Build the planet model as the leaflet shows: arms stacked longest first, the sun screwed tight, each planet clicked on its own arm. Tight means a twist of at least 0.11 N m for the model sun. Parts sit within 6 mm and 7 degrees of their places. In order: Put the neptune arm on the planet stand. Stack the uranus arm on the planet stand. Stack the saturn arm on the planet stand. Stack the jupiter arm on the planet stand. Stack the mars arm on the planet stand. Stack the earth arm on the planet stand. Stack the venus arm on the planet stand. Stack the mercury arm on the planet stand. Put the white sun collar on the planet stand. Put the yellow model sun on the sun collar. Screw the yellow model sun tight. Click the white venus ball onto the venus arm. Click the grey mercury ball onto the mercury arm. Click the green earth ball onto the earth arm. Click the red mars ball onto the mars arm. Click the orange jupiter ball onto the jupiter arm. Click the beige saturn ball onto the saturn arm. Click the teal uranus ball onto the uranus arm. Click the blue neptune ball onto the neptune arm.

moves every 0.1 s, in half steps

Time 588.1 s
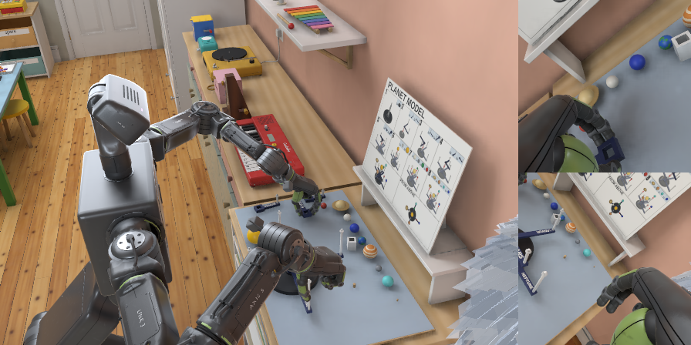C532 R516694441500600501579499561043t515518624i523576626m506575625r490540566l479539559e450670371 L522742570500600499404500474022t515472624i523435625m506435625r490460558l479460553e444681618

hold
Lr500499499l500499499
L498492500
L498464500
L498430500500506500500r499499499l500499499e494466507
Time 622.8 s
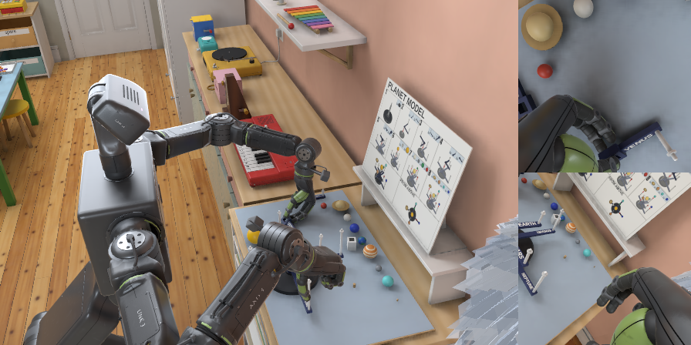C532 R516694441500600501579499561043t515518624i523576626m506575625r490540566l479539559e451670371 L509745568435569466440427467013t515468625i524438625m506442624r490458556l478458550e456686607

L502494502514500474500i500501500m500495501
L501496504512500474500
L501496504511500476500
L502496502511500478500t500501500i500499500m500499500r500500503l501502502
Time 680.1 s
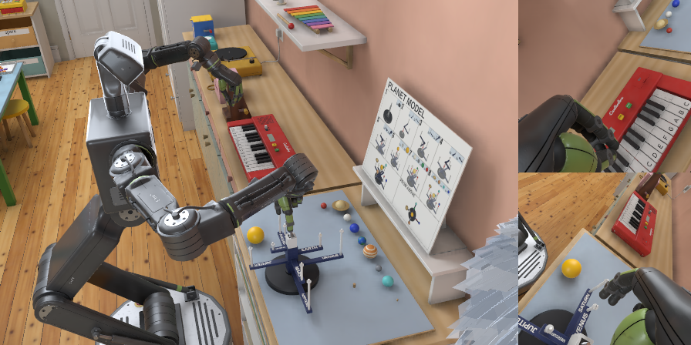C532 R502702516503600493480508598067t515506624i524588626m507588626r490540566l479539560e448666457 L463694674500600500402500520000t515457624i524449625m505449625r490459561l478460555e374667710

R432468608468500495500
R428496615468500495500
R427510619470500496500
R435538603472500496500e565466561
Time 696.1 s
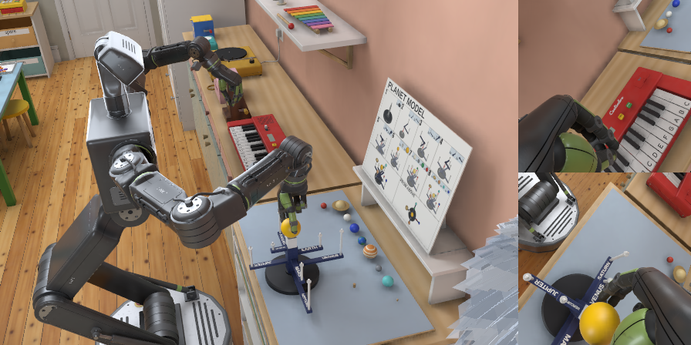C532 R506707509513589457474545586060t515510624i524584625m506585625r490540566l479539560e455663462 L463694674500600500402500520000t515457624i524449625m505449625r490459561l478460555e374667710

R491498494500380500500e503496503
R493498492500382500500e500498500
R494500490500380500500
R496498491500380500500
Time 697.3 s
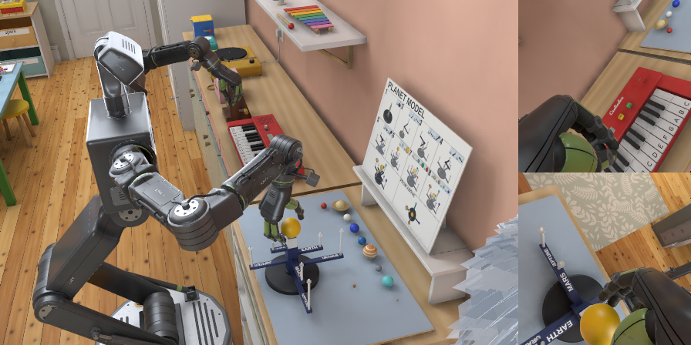C532 R506707508536589528429546447060t515510624i524584625m506585625r490540566l479539560e453663460 L463694674500600500402500520000t515457624i524449625m505449625r490459561l478460555e374667710

Rt500505500i500495500m500495500
R498498500500506500500
R498498500500514500500t500505500i500495500m500495500
R498498502500536500500t500504500i500495500m500495500
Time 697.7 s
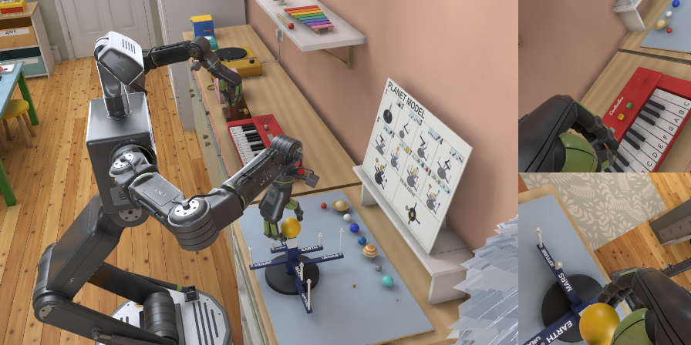C532 R506707508537589526426546451051t515514624i524580625m506580625r490540566l479539560e453663460 L463694674500600500402500520000t515457624i524449625m505449625r490459561l478460555e374667710

R497498505500562500500t500504500i500495500m500495500
R496498507500590500500t500499500i500495500m500495500
R498498508500608500500t500501500i500499500m500499500e507496506
R500498510500618500500t501506500i499498500m500498500r500500498l500500499e505490505
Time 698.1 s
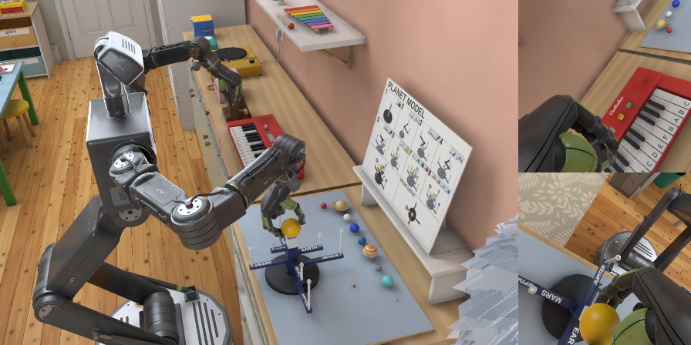C532 R505707509545589500411545502048t515514624i524577626m506577625r490540566l479539560e455663462 L463694674500600500402500520000t515457624i524449625m505449625r490459561l478460555e374667710

R504498509500620500500t501512499i499496499m500497499r500500497l500500497
R505498507500620500500t501512499i499495499m500495499l501500497
R505500507500618500500t501512498i499492499m500493498r500500497
R507500506500618498500r500500497l501501497e495496497
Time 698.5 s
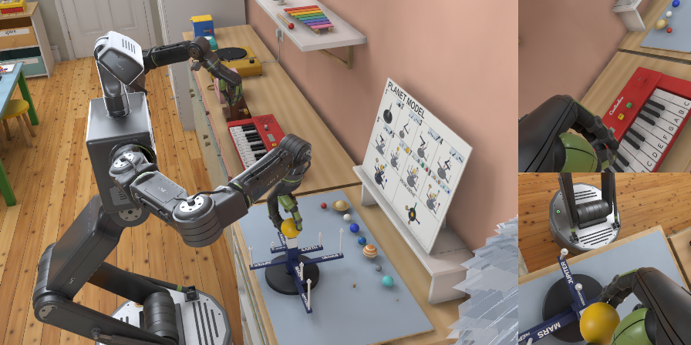C532 R506707509527589464445545571046t515516624i524577625m506577625r490540563l479539557e456663462 L463694674500600500402500520000t515457624i524449625m505449625r490459561l478460555e374667710

R507498504500618498500t500511498e491494494
R508498500500620500500r500500497e488498491
R509498498500620500500r500500497l500500498e488500491
R509498496500620500500e488500491
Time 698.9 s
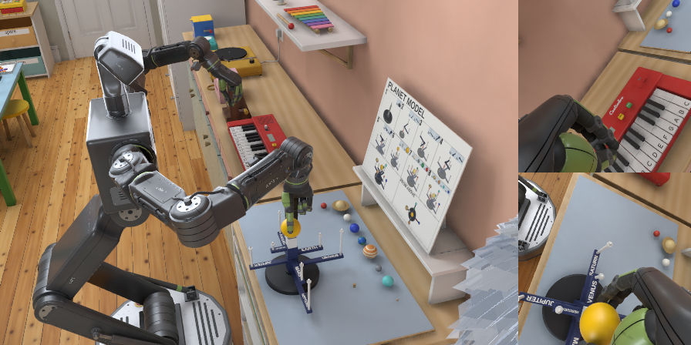C532 R506707510494589455510545589045t515516624i524577625m506577625r490540560l479540554e454662461 L463694674500600500402500520000t515457624i524449625m505449625r490459561l478460555e374667710

R508498493500620498500r500501497l500500498e488502491
R506498491500620498500e486498491
R504498491500618500500
R502498490500618500500r499501499l500501499
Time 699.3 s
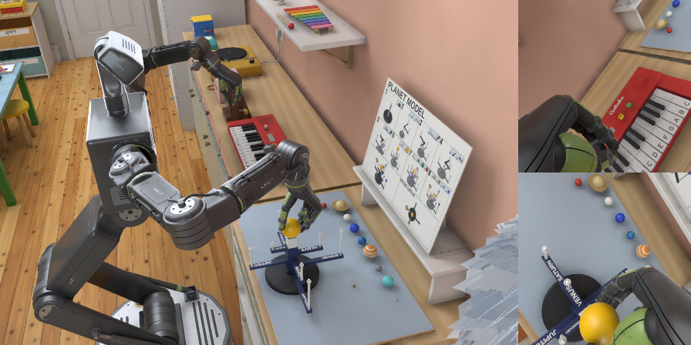C532 R507707509459589481580545540045t515516624i524577626m506577625r491541557l479540552e451662459 L463694674500600500402500520000t515457624i524449625m505449625r490459561l478460555e374667710

R500498490500620500500
R498498489500620500500
R496498489500620500500r500501499l500501499e493494496
R494498490500620500500
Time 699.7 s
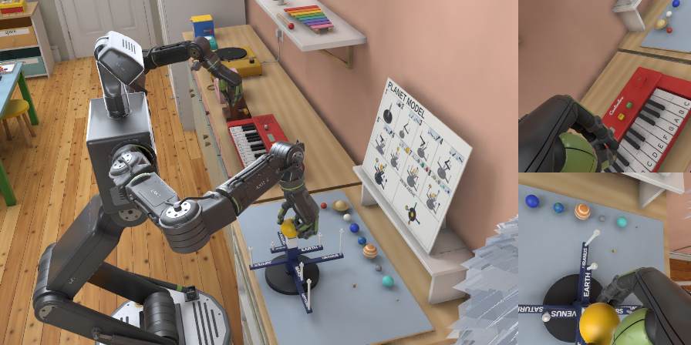C532 R507708509459589520581546463045t515516624i524576626m506576625r490542557l478541551e449662458 L463694674500600500402500520000t515457624i524449625m505449625r490459561l478460555e374667710

R491498492500620502500
R491498494500618502500
R491498496500618500500
R488498497500620500500e507492506
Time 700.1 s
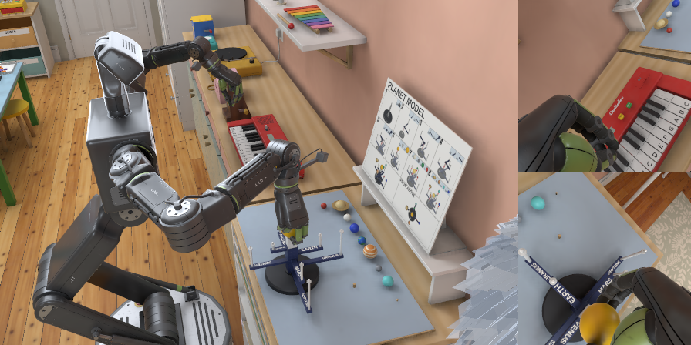C532 R506708508489589545522546414045t515516624i524576626m506577625r490542556l478542551e449662458 L463694674500600500402500520000t515457624i524449625m505449625r490459561l478460555e374667710

R488498499500616500500e509486508
R491498502500600502500
R493498503500578502500
R496498501502544500500
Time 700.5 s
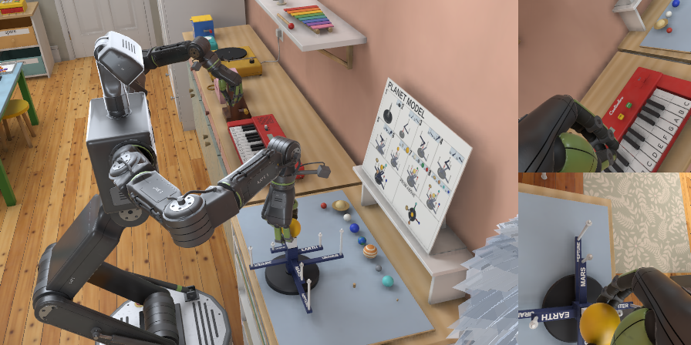C532 R506708508521589541458546421045t515516624i524576626m506576625r490542556l478542551e451660460 L463694674500600500402500520000t515457624i524449625m505449625r490459561l478460555e374667710

hold
R498498500500502500500
hold
hold
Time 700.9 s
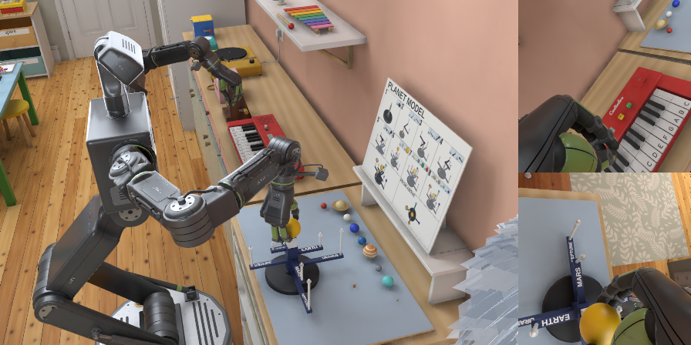C532 R506708508524589540453546424045t515516624i524576626m506576625r490542556l478542551e451660460 L463694674500600500402500520000t515457624i524449625m505449625r490459561l478460555e374667710

R498498500500494500500t500509499i500495499m500496499
R498498498500486500500t500503500i500498500m500499500
R500498498500464500500t500499500i500501500m500501500
R505498497500438500500t500497500i500504500m500503500
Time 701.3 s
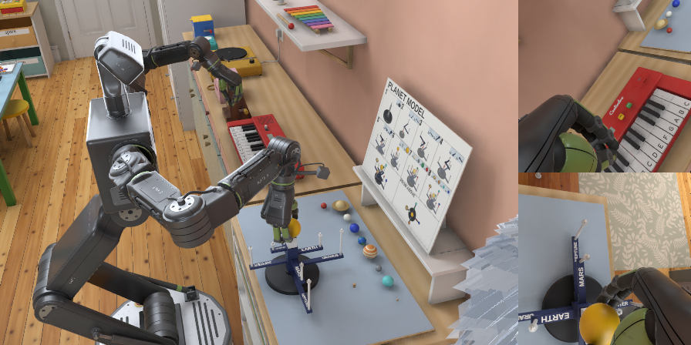C532 R506708508518589542464546419047t515515624i524577626m506577625r490542556l478542551e451661459 L463694674500600500402500520000t515457624i524449625m505449625r490459561l478460555e374667710

R507498497500412500500t500495500i500505500m500505500
R508498500500392498500t500494500i500507500m500507500r500500503l500499504
R510498502500382498500t500496500m500505500r500499504l500499503e489498494
R507498504500380500500t500499500i500503500r500498507l501498506
